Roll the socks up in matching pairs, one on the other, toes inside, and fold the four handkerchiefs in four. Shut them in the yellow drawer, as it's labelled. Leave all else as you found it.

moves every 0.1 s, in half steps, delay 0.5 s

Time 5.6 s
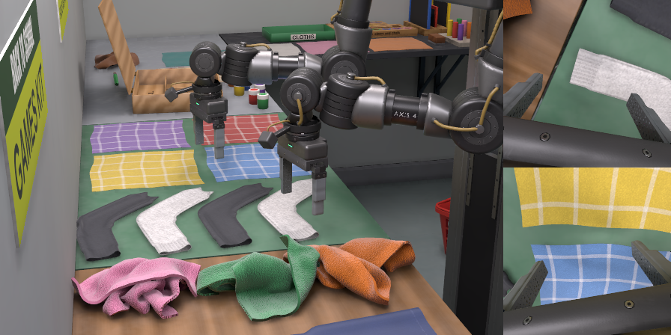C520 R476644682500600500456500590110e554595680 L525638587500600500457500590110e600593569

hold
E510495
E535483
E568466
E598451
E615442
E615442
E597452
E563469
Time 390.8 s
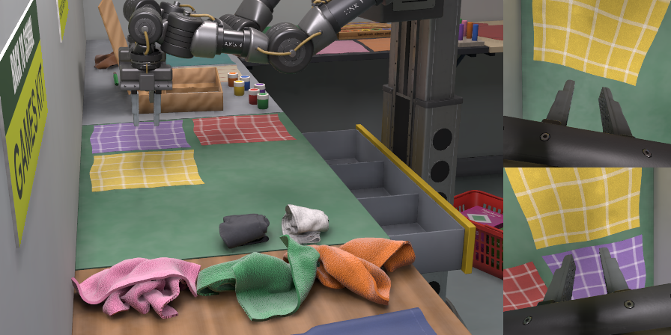C520 R435621708495600499402494482033e493589758 L444621660495600500598505517033e522580670

R500542500e501542498 L500542500e500542500
R500538500e499540497 L500540500e498540499
R500534500e496540499 L500534500e498540499
R500524500e496532499 L500522500e497534501
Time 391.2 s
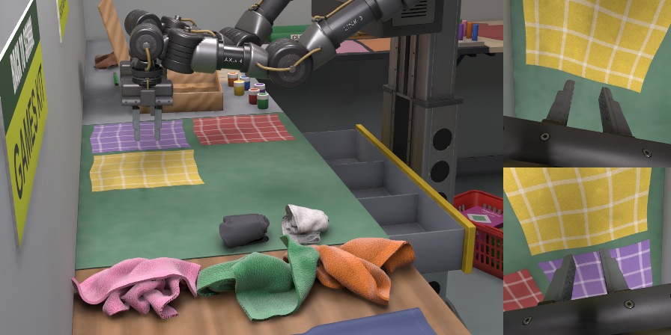C520 R435631708495600499402494482033e492600758 L444631660495600499598505518033e522591670

L500510500
hold
hold
hold
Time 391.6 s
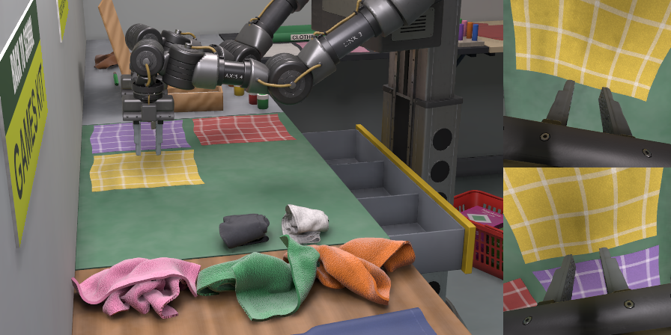C520 R435638708495600499402495482033e493607758 L444638659495600499598505518033e522598670

hold
R500508500501500498500 L498508499
R499514502501500496500 L497514501499500497500
R497524501501500496500 L496522501499500496500
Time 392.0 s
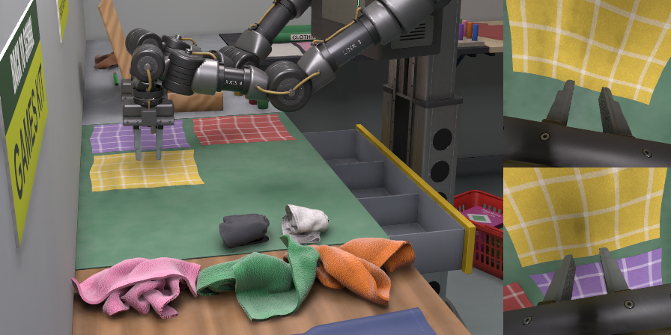C520 R435640708494600499402494482033e492611758 L444640660495600500598505518033e522602670

R495532502501500496503 L493530502499500496503
R495540502499502496500 L491538501502500494500
R495540502500502494500 L491538501
R497536503 L494532500499500496500
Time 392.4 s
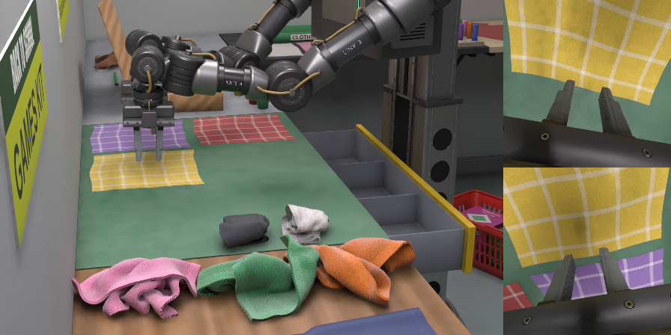C520 R435641708495600499402495482033e492611758 L444641659495600500598505518033e522602670

R497528501501500498500 L496528501
R500520500 L497520501
R500514500 L500516500
R500512500 L502514501
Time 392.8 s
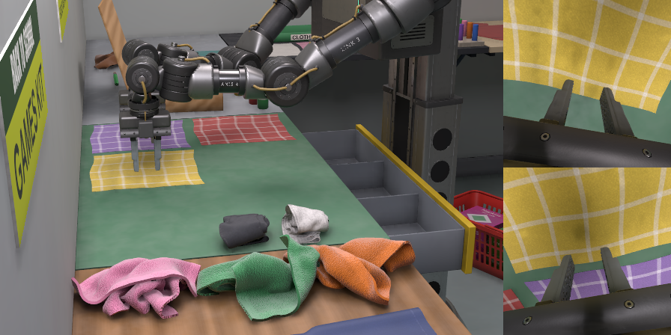C520 R434649709499600500401499483036e493610757 L442649660499600500598501518036e519598670

R500512500 L500512500
R500508500 L500508500
R500506500 L500504500
hold
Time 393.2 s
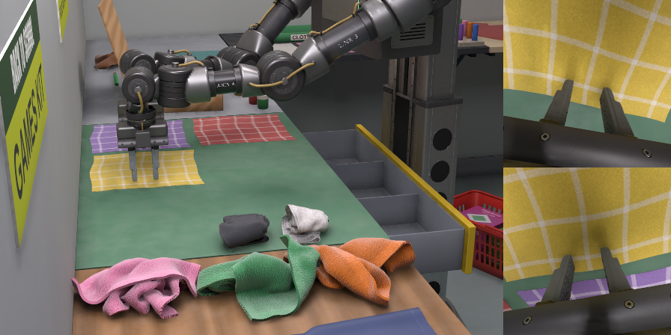C520 R434653709500600500401500483036e493610756 L441653660500600499598500518036e518596670

L500504500
hold
hold
R500504500501500498496 L500504500500500500496
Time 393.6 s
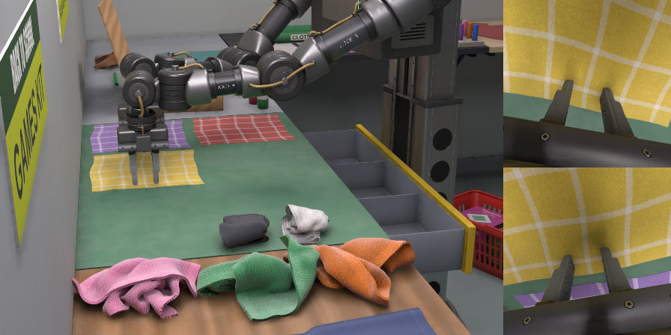C520 R434655709500600500401500483036e493611756 L441655660500600499598500518036e518596670

hold
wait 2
R500506500500500500496 L500504500501500498496
hold
hold
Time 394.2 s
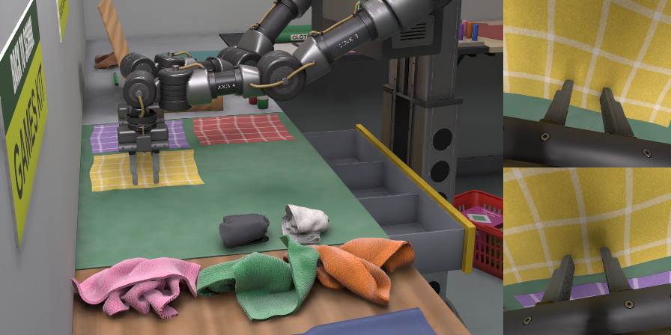C520 R434655709500600500401500483032e493610756 L441655660500600499598500518032e518596670

hold
R502506501501500498496 L500504500500500500496
hold
hold
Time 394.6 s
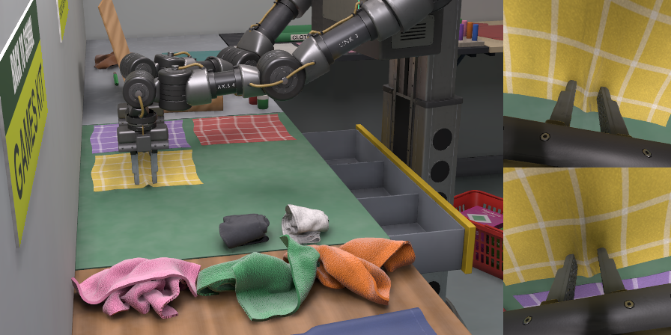C520 R434655709500600500401500483028e493611756 L441655660501600499598500518028e518595670

hold
R500506500500500500496 L500504500500500500496
hold
hold
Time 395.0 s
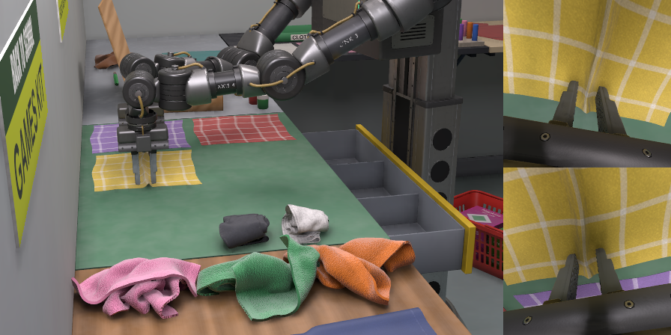C520 R434655709500600500401500483024e493611756 L441655660500600499598500518024e518595670

hold
R502506501501500498496 L500504500501500498496
hold
hold
hold
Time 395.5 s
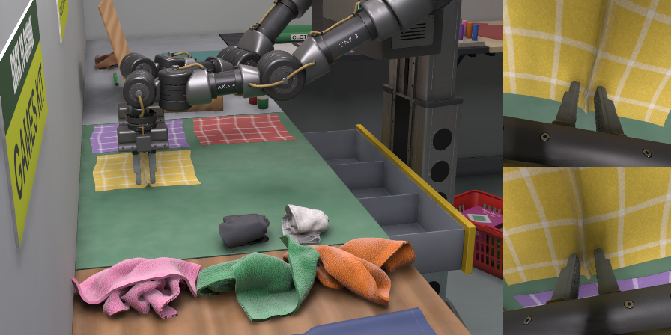C520 R434655709500600500401500483020e493611756 L441655660500600499598500518020e518596670

R499506502500500500496 L500504500500500500496
hold
hold
hold
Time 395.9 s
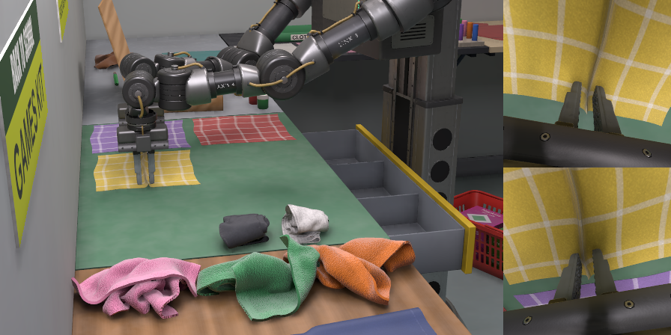C520 R434655709500600501401500483016e493610756 L441655660501600499598500517016e518595670

R500506500501500498494 L500504500500500500494
R500506500501500498494 L501504498500500500494
L501504498500500500495
hold
hold
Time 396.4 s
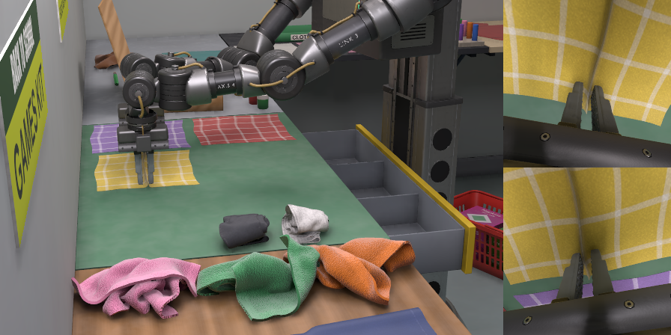C520 R434655709500600500401500483012e493611756 L441655660500600499598500517013e518595670

hold
hold
hold
hold
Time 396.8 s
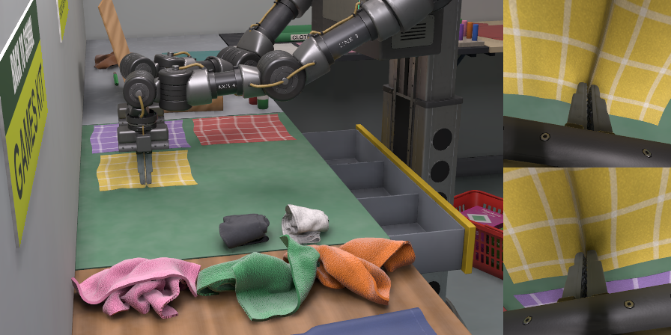C520 R434655709500600501401501483004e493610756 L441655660500600499598500517003e518596670

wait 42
R500504500
L500504500
R500504500500500500495
hold
hold
hold
hold
R499502502 L500502500
R499494502e502492501 L500494500e499488504
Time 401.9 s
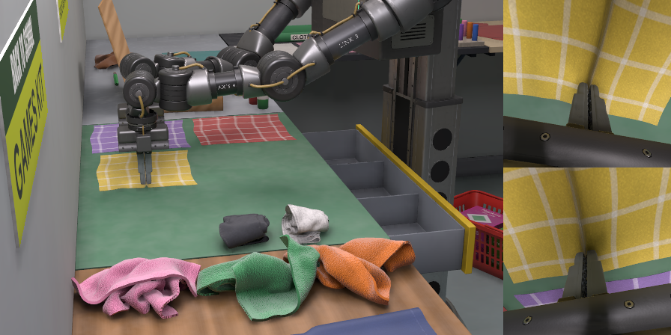C520 R434655709500600501401501483002e493610756 L441655660500600499598500517002e518596670

R500480500e502478501 L500480500e499476504
R500466500e500464500 L500464500e499462502
R502454501e500456500 L502454501e500456500
R500444500e498452499 L502444501e500452500
R500440500e498450499 L500442500e500452500
R500448500e498452499 L500448500e500454500
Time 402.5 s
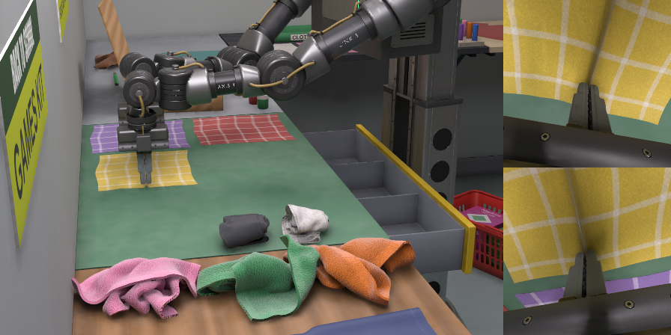C520 R434654709501600501401501483002e493610756 L441654660500600500598500518002e518595670

R500450500e498452499 L500450500e498452499
R500454500e500454500 L501452498e500452500
R500454500e500454500 L501452498e498452499
R502454501e500454500 L500454500e500452500
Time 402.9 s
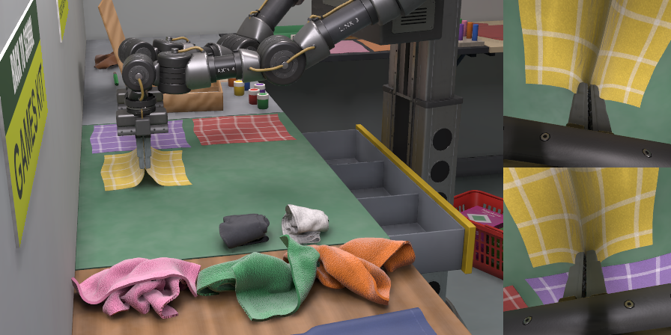C520 R434644709500600501401501483002e493602756 L441644660500600499598500517002e518587670

R502454501e500454500 L500456500e500454500
R500454500e500454500 L500456500e500454500
R500456500e500454500 L502456501e500454500
R500454500e500452500 L502454501e500452500
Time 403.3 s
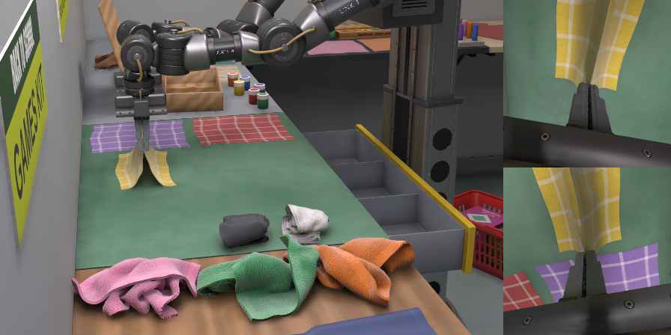C520 R434634709500600501401501483002e493592756 L441634660500600499598500517002e518578670

R502454501e500452500 L500452500e500452500
R500452500e498452499 L500450500e498452499
R500456500e500454500 L500454500e498454499
R499456502e500456500 L500458500e500454500
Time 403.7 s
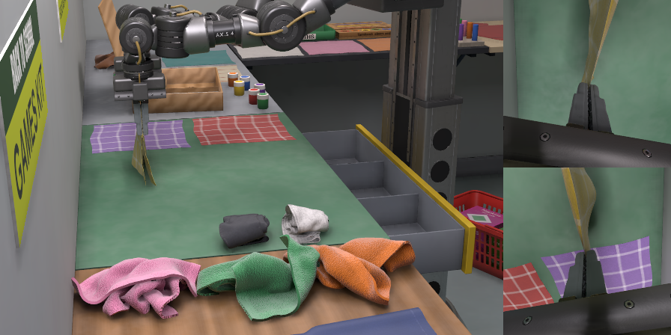C520 R434623709501600501401501483002e493580756 L441623660500600499598500517002e518566670

R502462501e502456501 L500464500e498454499
R500474500e502464501 L500474500e498460499
R500486500e502480501 L500484500e500476500
Re500494500
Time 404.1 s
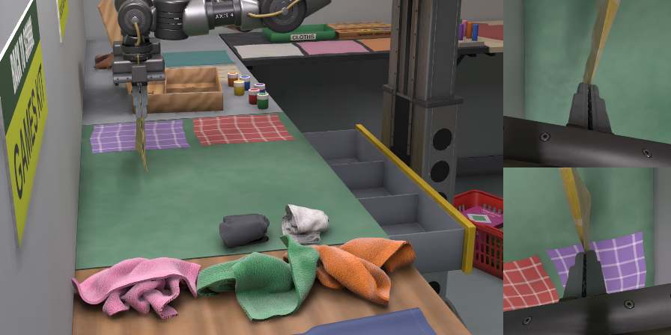C520 R434615709500600501401501483002e493573756 L441615660500600499598500517002e518558670

L500500500
hold
R500498500
hold
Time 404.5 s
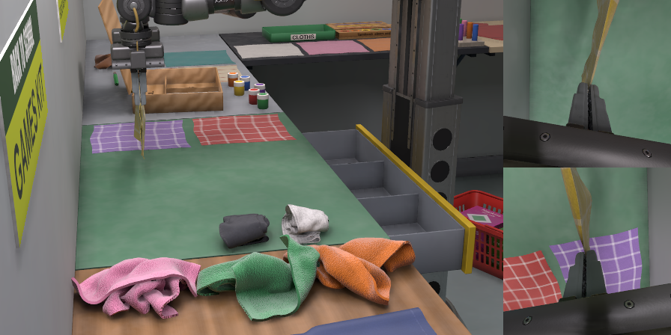C520 R434608709501600501401501483002e493564756 L441608660500600499598500517002e518549670

hold
hold
hold
hold
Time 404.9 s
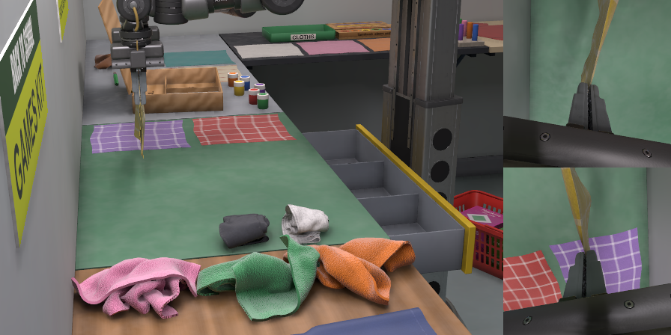C520 R434608709501600501401501483002e493563756 L441608660500600499598500517002e518548670

R506500502 L506500502
R512502502499500502500 L512502502
R522506504 L522506504499500502500
R530508504499500504500 L530508504501500504500
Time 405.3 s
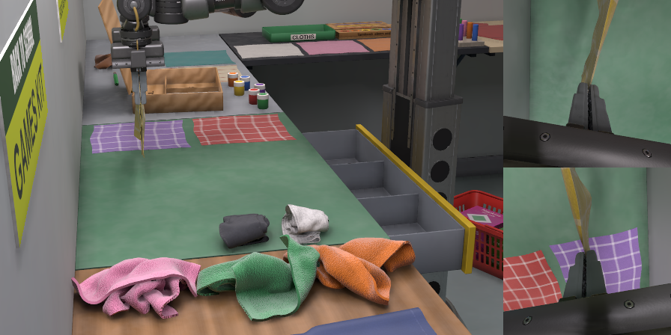C520 R434608709501600501401501483002e493563756 L441608660500600499598500517002e518548670

R540512508499500504500 L540512506501500504500
R548514509498500506500 L549512507500500506500
R554516511500500506500 L554516509498500506500
R558516510500500506500 L558518510498500506500
R560518511500500506500e535538538 L560520511498500506500
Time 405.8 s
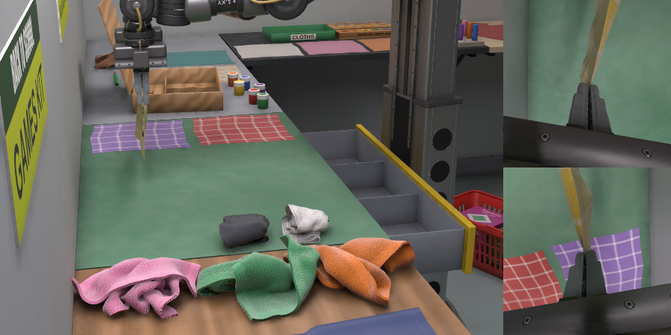C520 R436608709500600500401500483002e495566758 L443608660500600499598501517002e521553670

R562520511498500506500e532536541 L562520511500500506500
R562522511498500506500e534534542 L562520511500500506500
R560522511500500506500 L560520511500500506500
R556520509500498506500 L556522509498500506500
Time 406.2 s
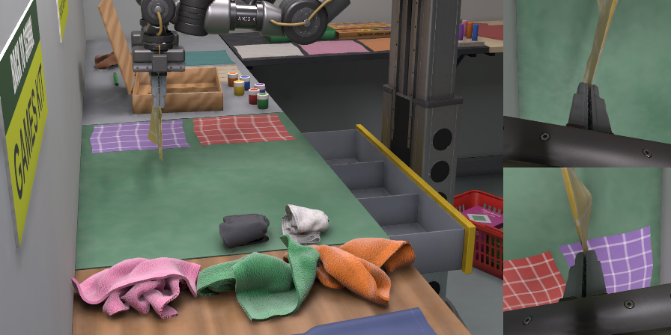C520 R445611711495600499402495483002e502574763 L452611661495600499598505517002e532566672

R554520511500498506500 L552522508498500506500
R550520509499500504500 L550522507498500506500
R546522508499500504500 L546522508
R546524508499500504500 L546524508501500504500
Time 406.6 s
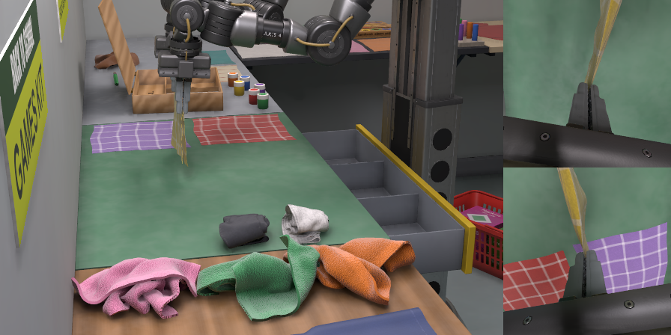C520 R459616713490599498402490483002e511583773 L466616664490599498598510517002e549581675

R546524508501500504500 L544524507501500504500
R544524507499500504500 L544524507498500506500
R542524508499500504500 L542524507498500506500
R540526508498500506500 L540528506500502506500
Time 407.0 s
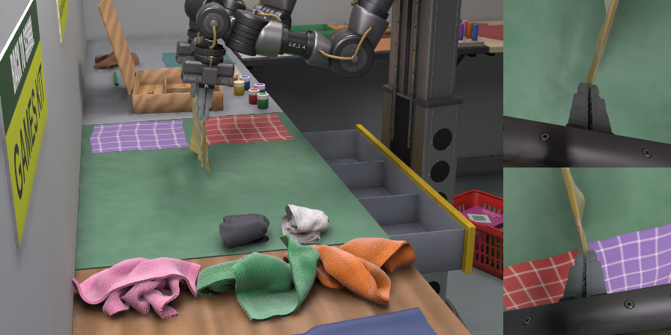C520 R468619715486599498402486483002e515586779 L476619666486599497597514517002e558586676

R538528507500500506500 L538528507500502506500
R536528506500500506500 L536528506498500506500
R534528506498500506500 L534528506498500506500
R532528505498500506500 L534528506500500506500
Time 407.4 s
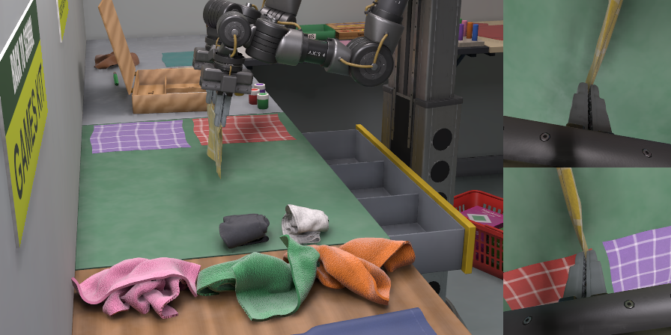C520 R478624716483599497403483483002e519589785 L485624667483598497597517517002e569590677

R534530506498500506500 L535530504500500506500
R534528506499500508500 L532528505499500508500
R533528508499500508500 L532528505497500508500
R531528507500500506500 L534530506497500508500
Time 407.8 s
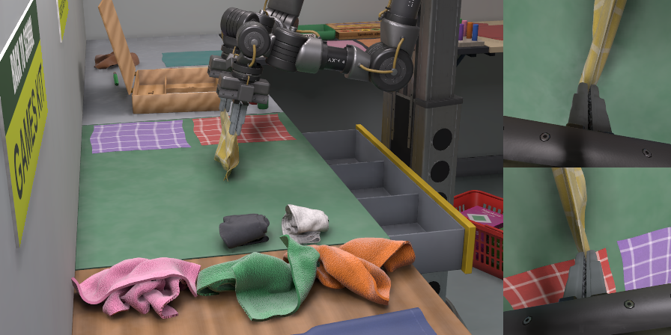C520 R485630718479598497404479483002e521591791 L493630669479598496596522516002e580594678

R532528505498500506500 L534530506499500508500
R532528505498500506500 L532526505499500508500
R532526505499500508500 L530526504499500508500
R532524505499500508500 L530526504500500506500e544498495
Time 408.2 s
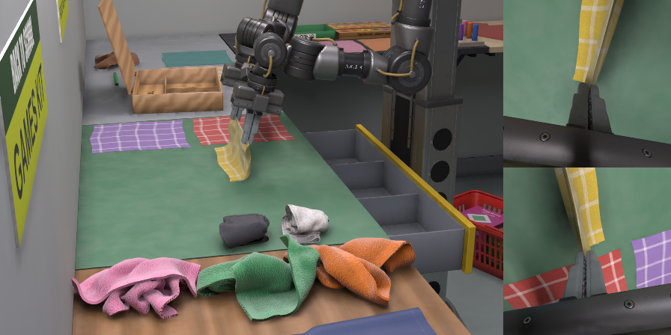C520 R492636719474597496405474483002e521591796 L500636670474597496595526516002e590595678

R528522506500500506500 L530524504500500506500e544498496
R530522506498500506500 L530522504497500508500e544496490
R530522504498500506500 L530522504497500508500e543494486
R532522505499500508500 L532520505499500508500
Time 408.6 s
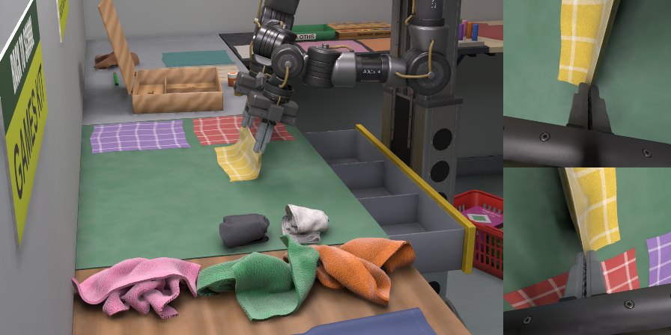C520 R499642720470595495406469484002e518590800 L506642671469595494594531516002e601596676

R532520505499500508500 L530520504499500508500
R528518506500500506500 L528520504499500508500
R526516505499500504500 L525518502498500506500
R520512505499500504500 L520512505499500504500
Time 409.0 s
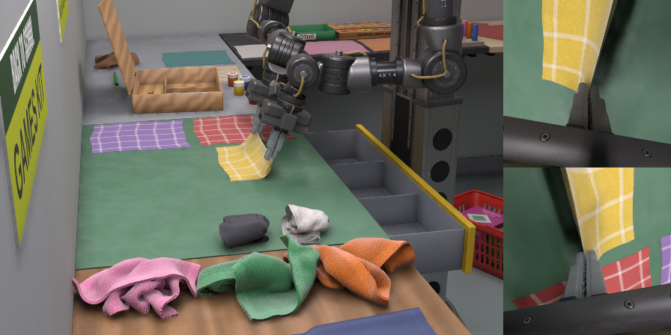C520 R506647721464593494408463484002e513588800 L513647672464593493592537516002e612595674

R513508505499500504500 L514508503499500504500
R506504502
hold
hold
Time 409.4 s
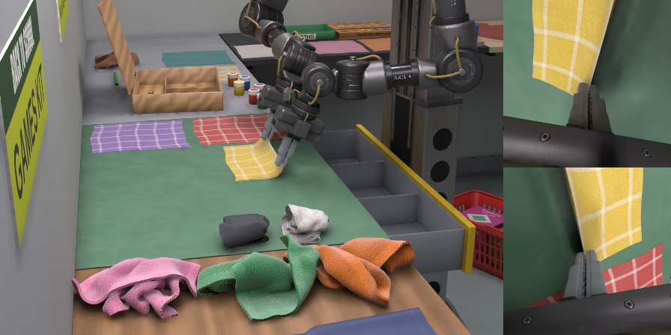C520 R511651722459591493410459484002e509587797 L518651673459591493590541515002e618593673

hold
R500500500500500500510 L500498500500500500510
R502500501500500500507 L500498500500500500507
hold
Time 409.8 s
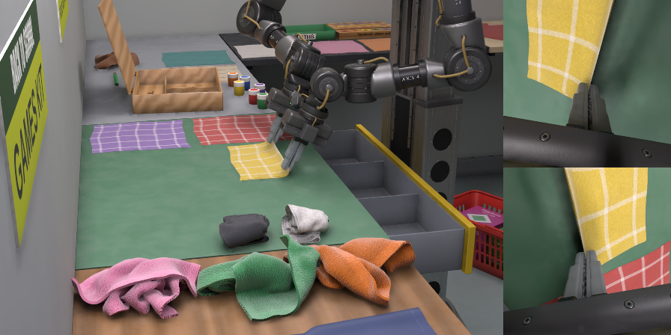C520 R514653723457590493411457485002e508586795 L522653674457590492589544515002e622593672

L500500500
R501498498500500500506 L502500501500500500506
hold
R502498501500500500512 L502498501500500500512
R504498501 L504498501
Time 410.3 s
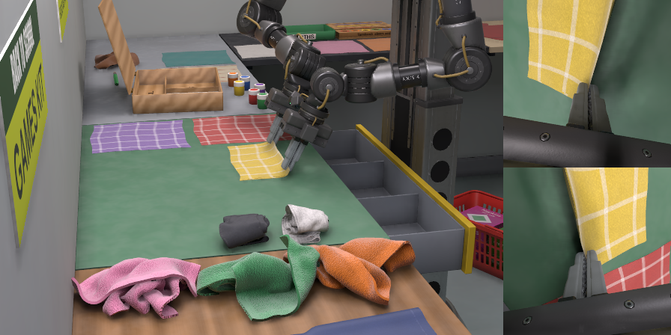C520 R514653723458590493411457485009e508586795 L522653674457590492589543515007e622593672

R506494502 L506494500500500500504
R508486501501500498500 L510486501501500498500
R512478502501500496504 L512478502501500496503
R516470503502500494500 L516472503500500494500
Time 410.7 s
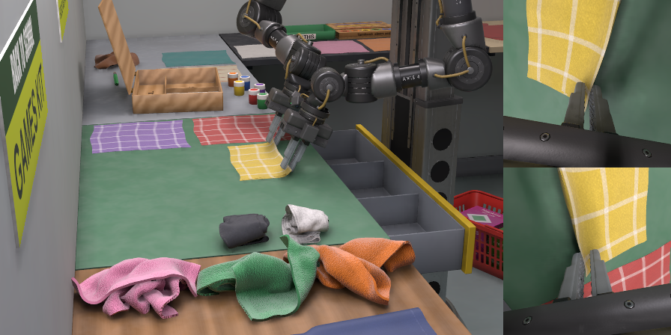C520 R514652723458590493411457485019e508586795 L522653674457590492589543515019e622592671

R518468504501500492500 L518470502500500494503
R514472503501500492500 L514472503501500492500
R507480505503500492503 L508478503503496492504
R500486506503500492500 L501484504504488495500
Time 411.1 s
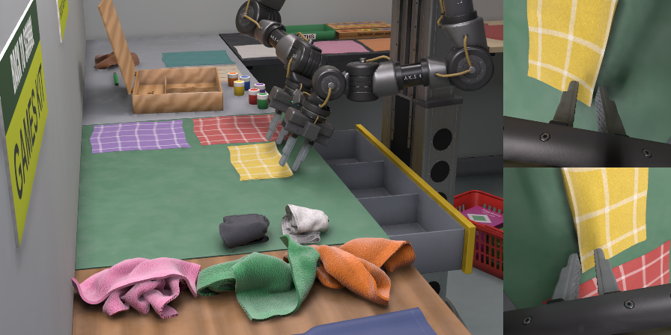C520 R516651723458590493411457485020e508586795 L523651674458590493589543515024e623592671

R490490516501500492500 L495490507504480495503
R483492524501500490500 L490492511506474496500
R482494527501500490500 L490494511506472494500
R482496527 L492494512506474496500
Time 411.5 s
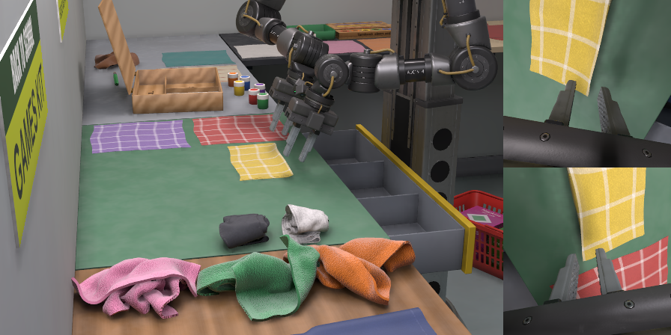C520 R519645724463593493409462484024e508586796 L526645674462592493591539515030e624592670

R482496526499500496503 L492496510504476495503
R483498524502500494500e511502527 L490496509506478496500
R483498524502500494500 L490496511506478496500
R482496527502500494500 L491496514506476496500
